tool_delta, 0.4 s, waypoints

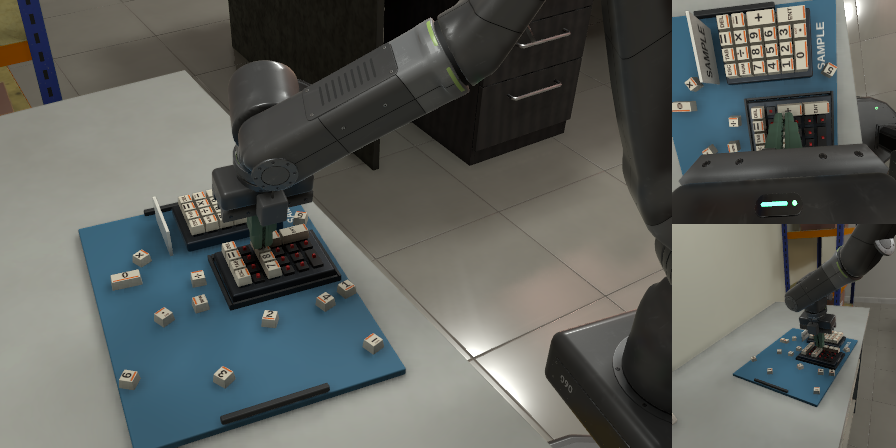R -99 627 806, -10 97 24, 93 0 37, 3. Base. Camera 685, 0 60 80, 100 1 0

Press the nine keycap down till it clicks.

R501500496500500499520 B500500500
